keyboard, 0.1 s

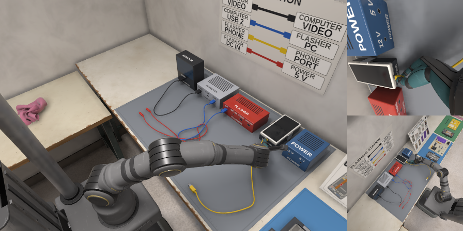R 277 761 579, 33 15 93, 4 98 -17, 0, tips 18 32 104, 14 46 105, 5 38 53. Base. Camera 796, -7 70 71, 99 11 0

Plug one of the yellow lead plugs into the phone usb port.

-
